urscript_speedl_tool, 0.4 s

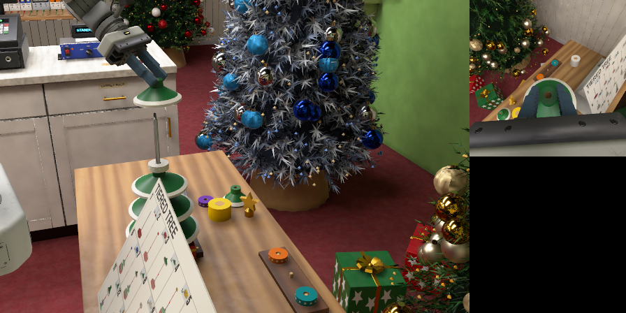R -167 272 1006, 69 64 -33, -44 1 -90, 29. Camera 1429, 0 41 91, 100 0 0

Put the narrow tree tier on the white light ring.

speedl(in_tool([-0.030, 0.032, 0.030, 0.00, 0.00, 0.00]), a=5)
rq_move(252)
